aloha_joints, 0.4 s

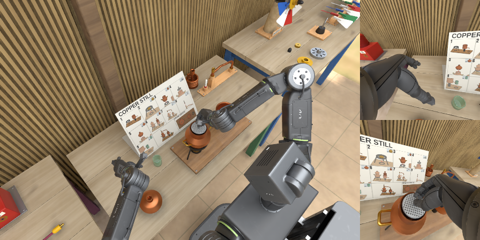R joints 144 34 -127 132 79 -72 139, 460 -119 253, 23 24 -94, 77 -64 2, 4, tips 13 30 104, 20 45 105, 5 49 105, -9 36 47, -18 35 42. L joints 131 66 -123 126 64 -58 110, 521 221 242, 27 -46 -85, -86 -51 0, 81, tips 12 10 103, 20 -88 105, 5 -89 105, -8 -34 56, -18 -33 50. Torso joints 583. Base. Camera 95 333 1099, 42 -39 -82, -68 -73 0
[2.278, 1.156, -2.151, 2.200, 1.109, -1.010, 1.921, 1.00, 0.012, 0.010, 0.103, 0.020, -0.088, 0.105, 0.005, -0.089, 0.105, -0.008, -0.034, 0.056, -0.018, -0.033, 0.050, 2.505, 0.598, -2.212, 2.298, 1.376, -1.256, 2.420, 0.05, 0.013, 0.030, 0.104, 0.020, 0.045, 0.105, 0.005, 0.049, 0.105, -0.009, 0.036, 0.047, -0.018, 0.035, 0.042, 0.583, 0.000, 0.000, 0.000]

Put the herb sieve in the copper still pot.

[2.278, 1.156, -2.151, 2.201, 1.109, -1.010, 1.921, 0.99, 0.012, 0.011, 0.103, 0.020, -0.089, 0.105, 0.005, -0.090, 0.105, -0.008, -0.034, 0.055, -0.018, -0.032, 0.050, 2.449, 0.581, -2.237, 2.320, 1.300, -1.249, 2.489, 0.00, 0.012, 0.041, 0.100, 0.019, 0.042, 0.104, 0.005, 0.041, 0.100, -0.009, 0.035, 0.047, -0.018, 0.035, 0.042, 0.583, 0.000, 0.000, 0.000]
